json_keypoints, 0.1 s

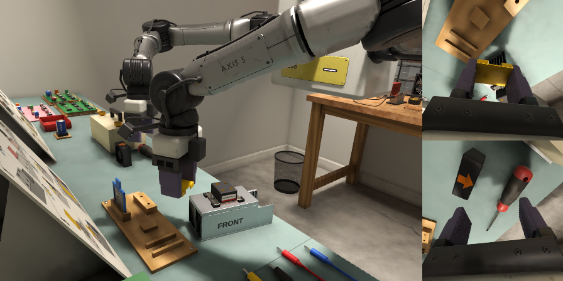R 479 -269 90, 1 0 -100, -76 -65 -1, 76. L 563 75 102, 0 0 -100, -87 -50 0, 47. Camera 826 508 368, -58 -74 -34, -80 60 3
{"right": {"points": [478.7, -270.0, 209.8, 515.8, -238.4, 90.1, 442.8, -300.4, 89.5]}, "left": {"points": [562.4, 74.2, 222.1, 533.6, 58.0, 102.0, 591.6, 91.3, 102.2]}}

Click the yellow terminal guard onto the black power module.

{"right": {"points": [488.7, -270.7, 215.8, 520.5, -234.8, 95.8, 458.2, -307.5, 95.8]}, "left": {"points": [546.4, 81.8, 230.1, 523.2, 63.0, 110.1, 569.6, 101.7, 110.2]}}
